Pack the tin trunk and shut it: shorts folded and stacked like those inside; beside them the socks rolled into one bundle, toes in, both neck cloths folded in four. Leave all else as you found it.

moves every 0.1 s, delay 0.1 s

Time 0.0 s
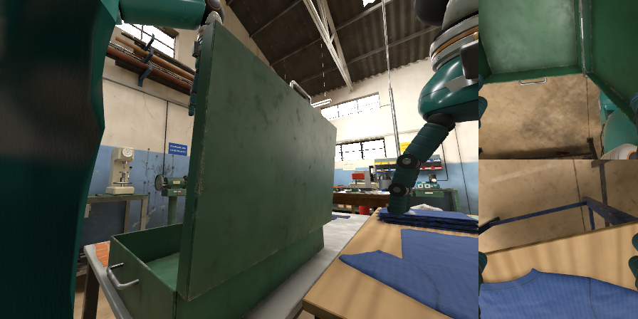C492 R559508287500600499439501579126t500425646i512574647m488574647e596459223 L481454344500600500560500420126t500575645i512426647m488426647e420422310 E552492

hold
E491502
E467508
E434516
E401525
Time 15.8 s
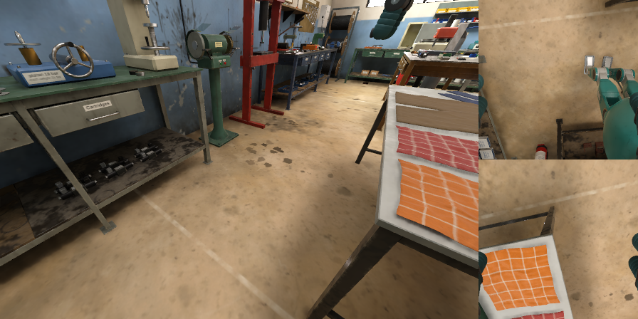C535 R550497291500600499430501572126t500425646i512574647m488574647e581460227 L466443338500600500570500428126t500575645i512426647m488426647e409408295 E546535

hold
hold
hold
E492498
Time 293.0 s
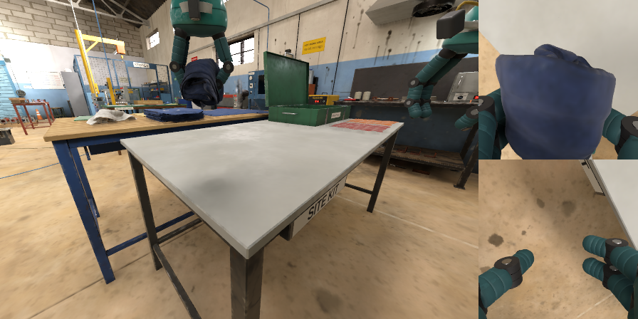C520 R583508321500599517482483597044t500469646i512530646m488530647e631451253 L483498336500599514600500500017t500517646i512483647m488483647e415455300 E500520

hold
B500499501
B500499502
B500498504
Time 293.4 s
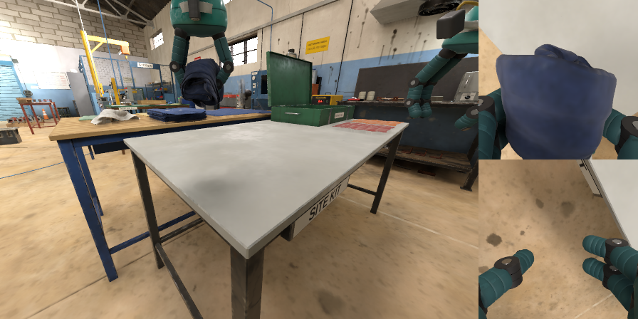C520 R583508321500599517482483597044t500469646i512530646m488530647e631451253 L483498336500599514600500500017t500517646i512483647m488483647e415455300 E500520

B501496506
B501494508
B500493511
B500492513
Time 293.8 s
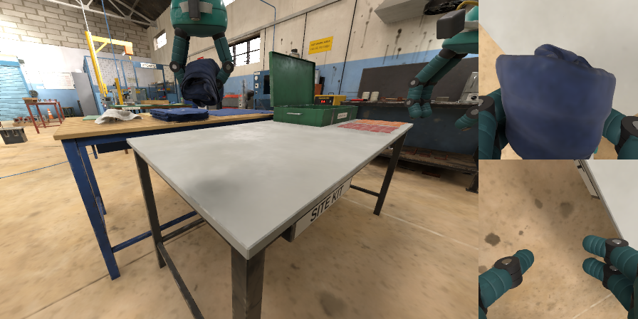C520 R583508321500598517482483597044t500469646i512530646m488530647e631451253 L483498336500599514600500500017t500517646i512483647m488483647e416455300 E500520

B501492514
B501491515
B501490516
B501489517
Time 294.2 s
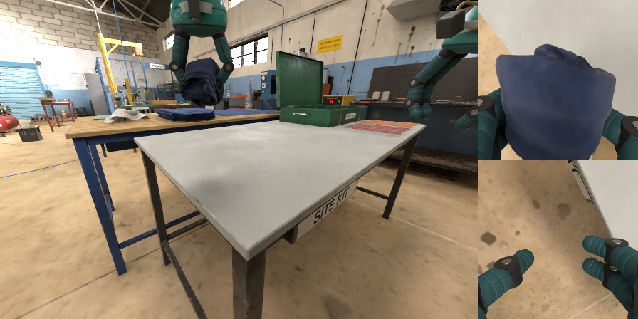C520 R583508321500599517482483597044t500469646i512530646m488530647e631451253 L483498336500599514600500500017t500517646i512483647m488483647e415455300 E500520

B501490517
B501490517
B500490516
B500491515
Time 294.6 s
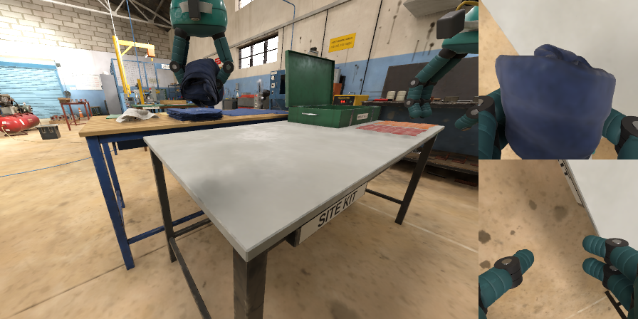C520 R583508321500599517482483597044t500469646i512530646m488530647e631451253 L483498336500599514600500500017t500517646i512483647m488483647e415455300 E500520

B501492513
B501493512
B500494510
B500495508
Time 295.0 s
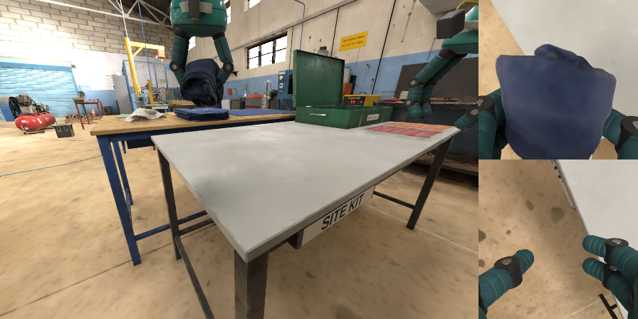C520 R583508321500599517482483597044t500469646i512530646m488530647e631451253 L483498336500599514600500500017t500517646i512483647m488483647e415455300 E500520

B500496505
B500498503
hold
B500499502
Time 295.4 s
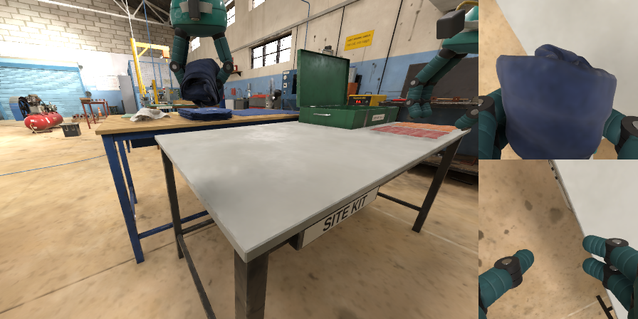C520 R583508321500598517482483597044t500469646i512530646m488530647e631451253 L483498336500599514600500500017t500517646i512483647m488483647e415455300 E500520

B501497504
B501496507
B500494510
B500493512
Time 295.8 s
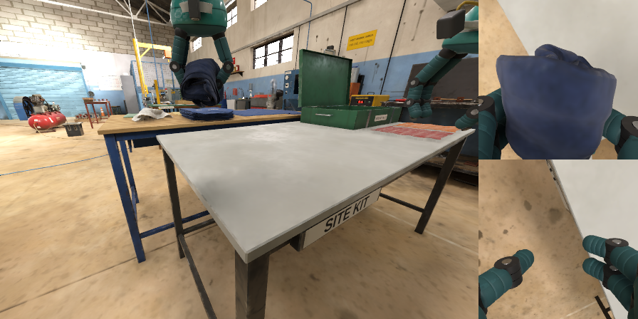C520 R583508321500598517482483597044t500469646i512530646m488530647e631451253 L483498336500599514600500500017t500517646i512483647m488483647e415455300 E500520

B501492513
B501491514
B501490516
B501490517
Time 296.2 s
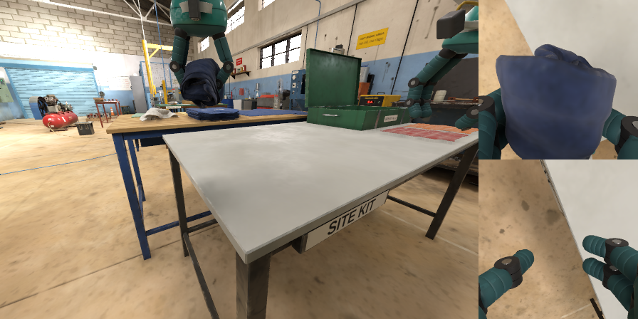C520 R583508321500598517482483597044t500469646i512530646m488530647e631451253 L483498336500599514600500500017t500517646i512483647m488483647e415455300 E500520

B501490517
B500490516
B500490516
B501490515
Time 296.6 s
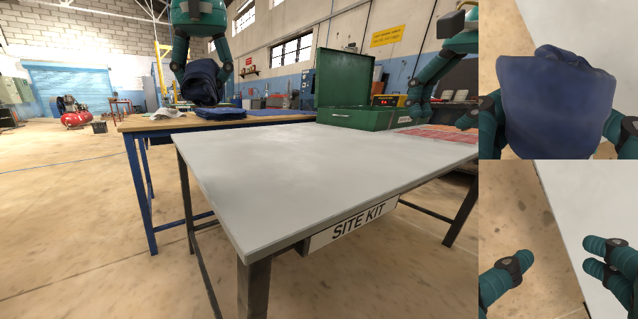C520 R583508321500599517482483597044t500469646i512530646m488530647e631451253 L483498336500599514600500500017t500517646i512483647m488483647e415455300 E500520

B501491515
B501492513
B500494511
B500495509
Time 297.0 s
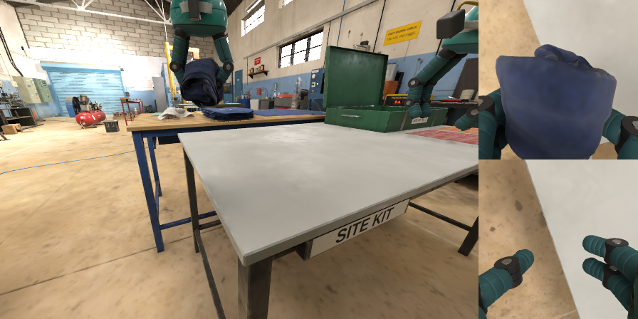C520 R583508321500599517482483597044t500469646i512530646m488530647e631451253 L483498336500599514600500500017t500517646i512483647m488483647e415455300 E500520

B500496507
B501497504
hold
B500499501
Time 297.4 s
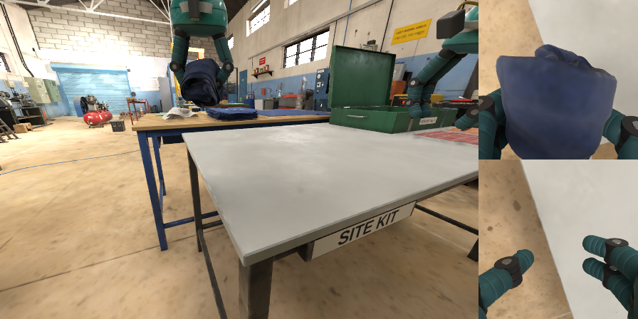C520 R583508321500598517482483597044t500469646i512530646m488530647e631451253 L483498336500599514600500500017t500517646i512483647m488483647e415455300 E500520

B500498503
B500497506
B500495509
B500493511
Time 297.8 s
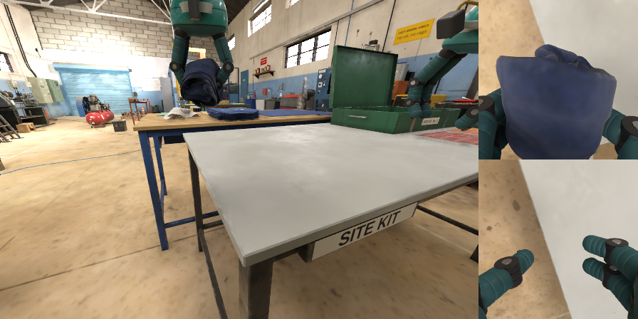C520 R583508321500598517482483597044t500469646i512530646m488530647e631451253 L483498336500599514600500500017t500517646i512483647m488483647e415455300 E500520

B501492512
B501491514
B501491515
B501490516
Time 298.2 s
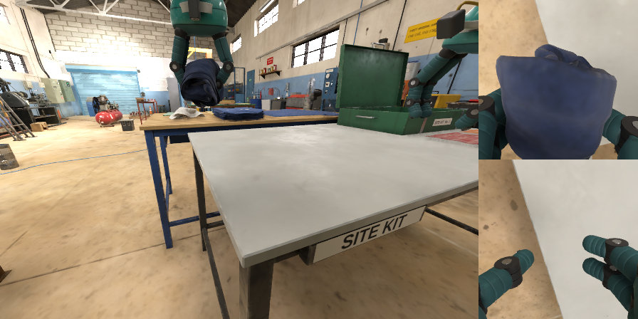C520 R583508321500598517482483597044t500469646i512530646m488530647e631451253 L483498336500599514600500500017t500517646i512483647m488483647e415455300 E500520

B501490517
B500490517
B500490517
B501490516
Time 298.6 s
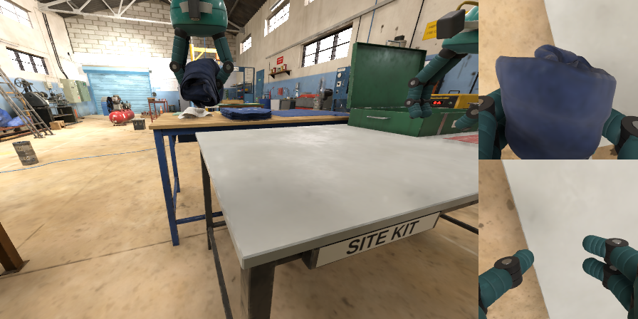C520 R583508321500599517482483597044t500469646i512530646m488530647e631451253 L483498336500599514600500500017t500517646i512483647m488483647e415455300 E500520

B501491515
B501492513
B500493511
B500494510
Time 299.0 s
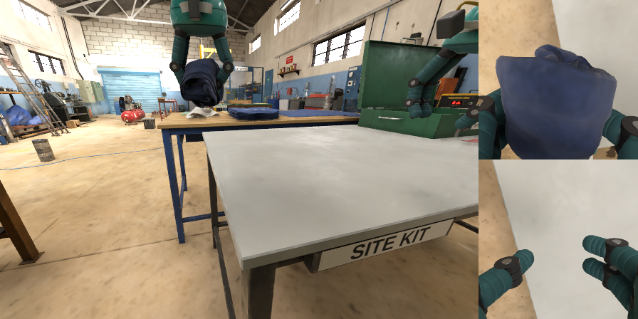C520 R583508321500599517482483597044t500469646i512530646m488530647e631451253 L483498336500599514600500500017t500517646i512483647m488483647e415455300 E500520

B500495508
B501497505
hold
B500499502
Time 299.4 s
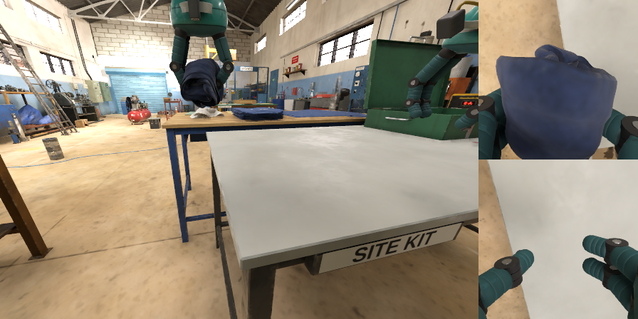C520 R583508321500598517482483597044t500469646i512530646m488530647e631451253 L483498336500599514600500500017t500517646i512483647m488483647e415455300 E500520

B500497505
B500494510
B501491515
B501488519
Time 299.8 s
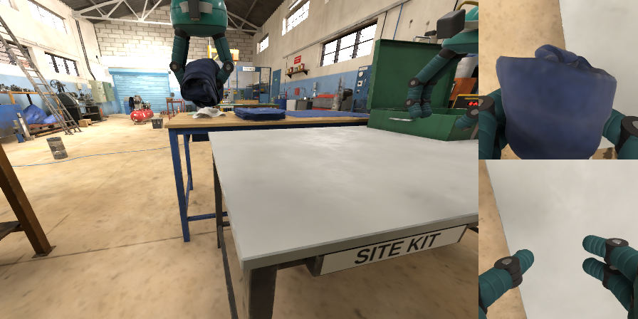C520 R583508321500598517482483597044t500469646i512530646m488530647e632451253 L483498336500599514600500500017t500517646i512483647m488483647e416455300 E500520

B501486522
B501485524
B501484525
B501484526
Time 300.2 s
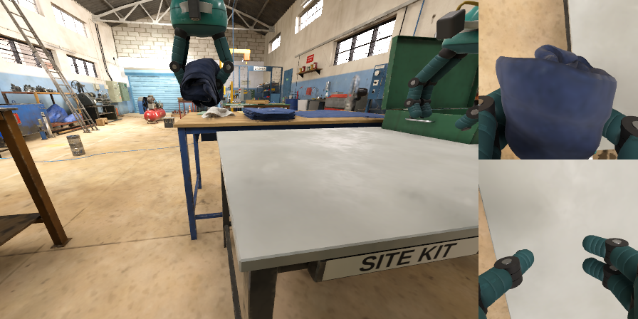C520 R583508321500599517482483597044t500469646i512530646m488530647e631451253 L483498336500599514600500500017t500517646i512483647m488483647e415455300 E500520

B502485526
B502486524
B501487521
B500489518
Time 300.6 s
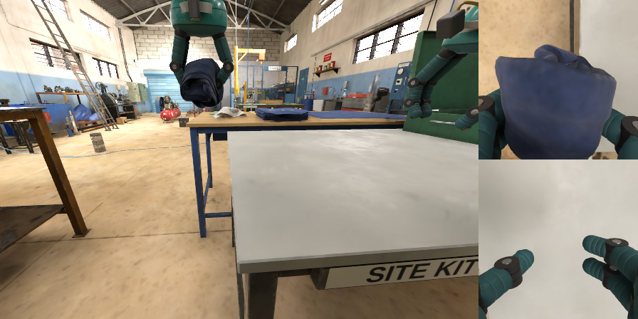C520 R583508321500599517482483597044t500469646i512530646m488530647e631451253 L483498336500599514600500500017t500517646i512483647m488483647e415455300 E500520

B500492514
B501494509
hold
hold
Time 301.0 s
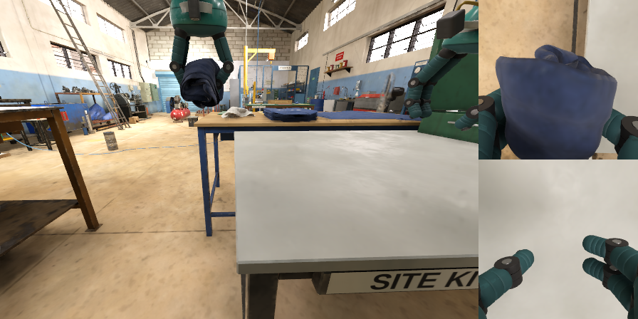C520 R583508321500598517482483597044t500469646i512530646m488530647e631451254 L483498336500599514600500500017t500517646i512483647m488483647e415455300 E500520

B500499500
B500497500
B500495500
B500493500
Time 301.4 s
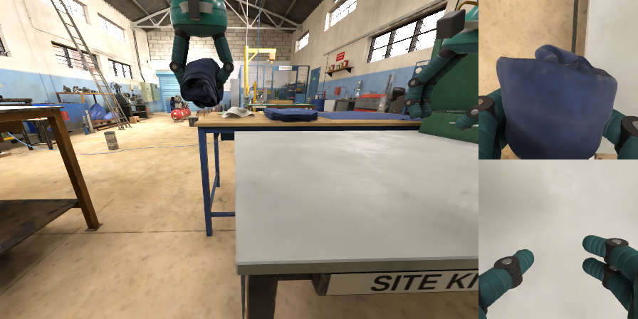C520 R583508321500598517482483597044t500469646i512530646m488530647e632451253 L483498336500599514600500500017t500517646i512483647m488483647e416455300 E500520

B500492500
B500491500
B500491500
B500490500
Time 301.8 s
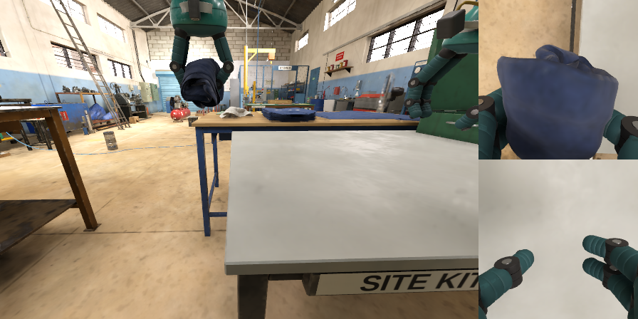C520 R583508321500598517482483597044t500469646i512530646m488530647e631451253 L483498336500599514600500500017t500517646i512483647m488483647e415455300 E500520

B500490500
B500490500
B500490500
B500490500
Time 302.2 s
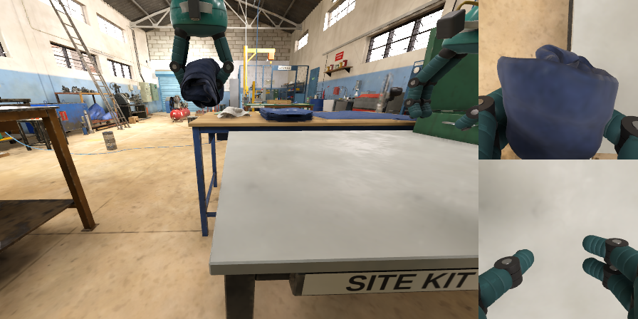C520 R583508321500598517482483597044t500469646i512530646m488530647e631451253 L483498336500599514600500500017t500517646i512483647m488483647e415455300 E500520

B500490500
B500491500
B500492500
B500494500
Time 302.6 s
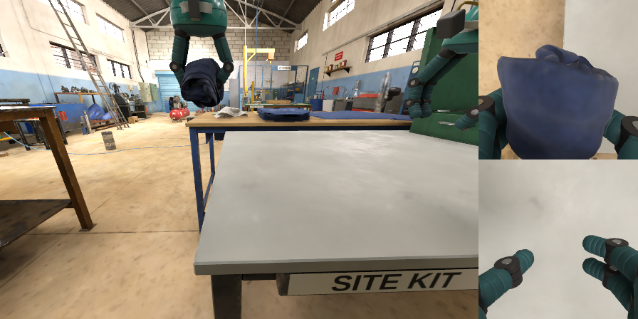C520 R583508321500598517482483597044t500469646i512530646m488530647e631451253 L483498336500599514600500500017t500517646i512483647m488483647e415455300 E500520

B500495500
B500496500
hold
hold
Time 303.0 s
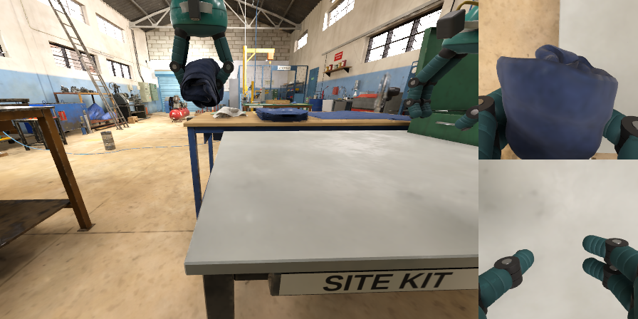C520 R583508321500598517482483597044t500469646i512530646m488530647e631451253 L483498336500599514600500500017t500517646i512483647m488483647e415455300 E500520

B500499500
B500498500
B500496500
B500494499
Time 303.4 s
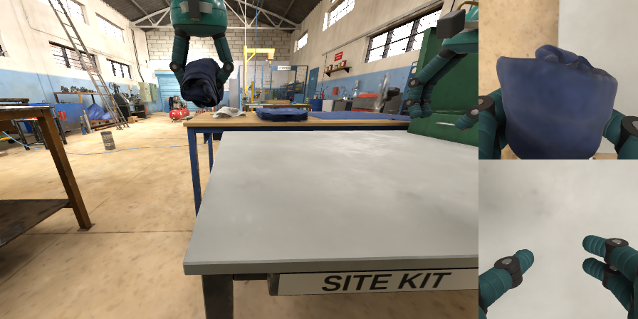C520 R583508321500598517482483597044t500469646i512530646m488530647e632451253 L483498336500599514600500500017t500517646i512483647m488483647e416455300 E500520

B500493500
B500492500
B500491500
B500491500
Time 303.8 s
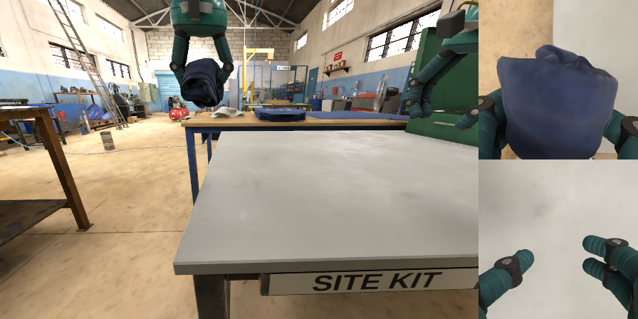C520 R583508321500598517482483597044t500469646i512530646m488530647e631451253 L483498336500599514600500500017t500517646i512483647m488483647e415455300 E500520

B500490500
B500490500
B500490500
B500490500
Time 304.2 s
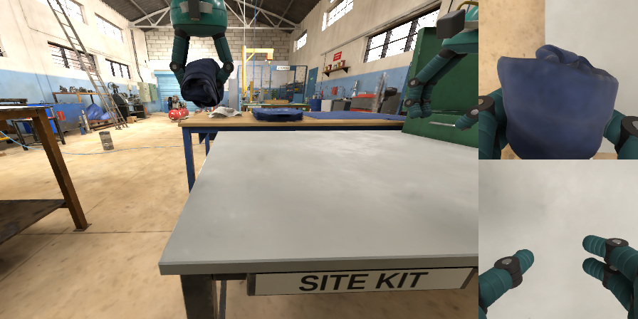C520 R583508321500598517482483597044t500469646i512530646m488530647e631451253 L483498336500599514600500500017t500517646i512483647m488483647e415455300 E500520

B500490499
B500491499
B501492500
B501493500
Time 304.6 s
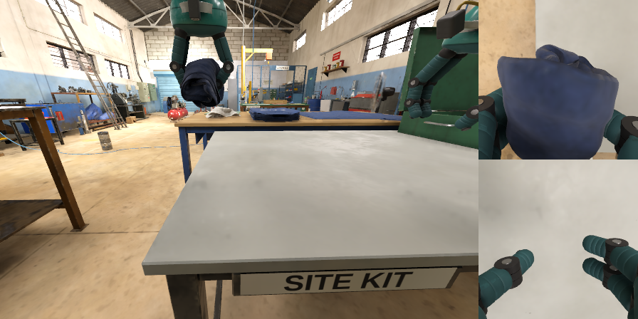C520 R583508321500598517482483597044t500469646i512530646m488530647e631451253 L483498336500599514600500500017t500517646i512483647m488483647e415455300 E500520

B500495500
B500496500
hold
hold
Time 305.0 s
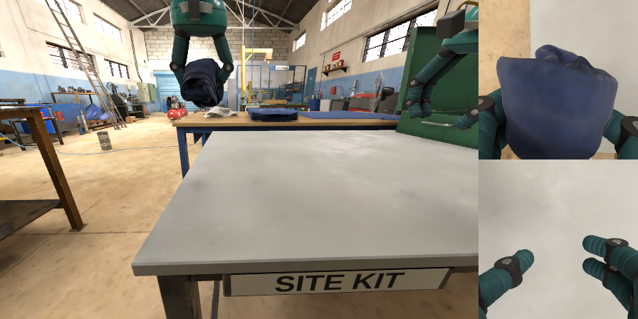C520 R583508321500598517482483597044t500469646i512530646m488530647e631451253 L483498336500599514600500500017t500517646i512483647m488483647e415455300 E500520

B500499500
B500497500
B500496500
B500495500
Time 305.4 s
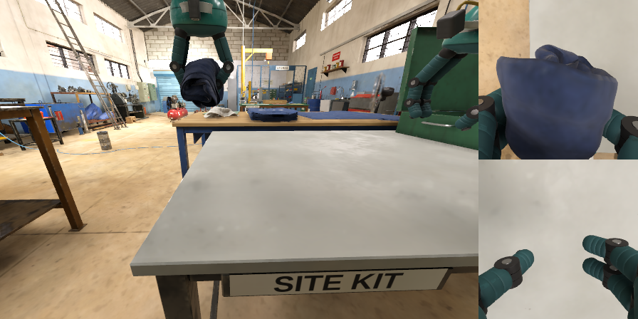C520 R583508321500598517482483597044t500469646i512530646m488530647e632451253 L483498336500599514600500500017t500517646i512483647m488483647e416455300 E500520

B500493500
B500492500
B500491500
B500490500
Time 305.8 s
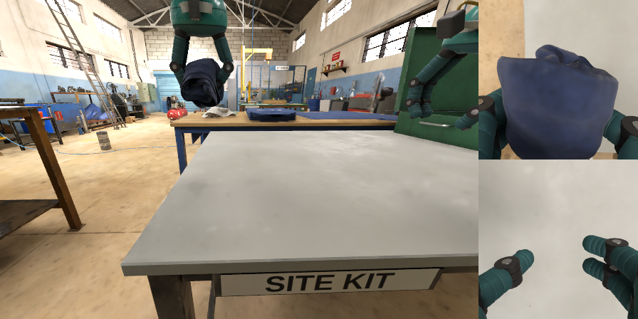C520 R583508321500598517482483597044t500469646i512530646m488530647e631451253 L483498336500599514600500500017t500517646i512483647m488483647e415455300 E500520

B500490500
B500490500
B500490500
B500490499
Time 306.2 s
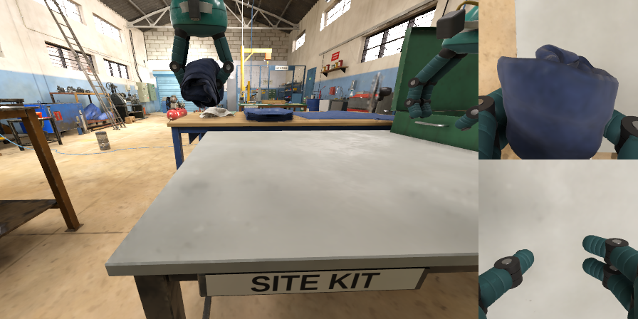C520 R583508321500598517482483597044t500469646i512530646m488530647e631451253 L483498336500599514600500500017t500517646i512483647m488483647e415455300 E500520

B500490499
B500491500
B500492500
B500493500
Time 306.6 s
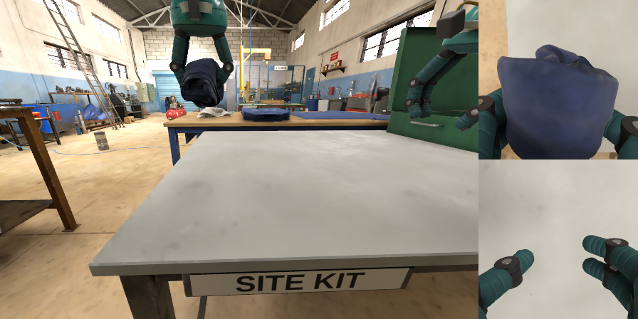C520 R583508321500598517482483597044t500469646i512530646m488530647e631451253 L483498336500599514600500500017t500517646i512483647m488483647e415455300 E500520

B500495500
B500496500
hold
hold
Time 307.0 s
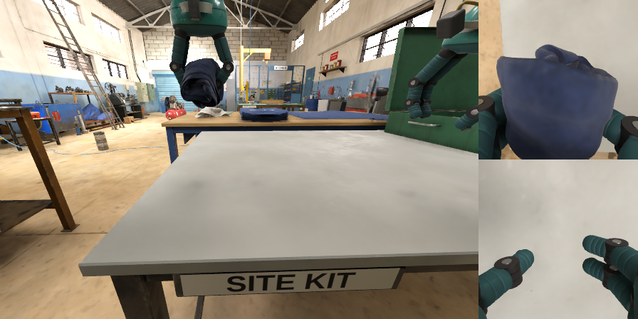C520 R583508321500598517482483597044t500469646i512530646m488530647e631451253 L483498336500599514600500500017t500517646i512483647m488483647e415455300 E500520

B500499500
B500497500
B500496500
B500495500
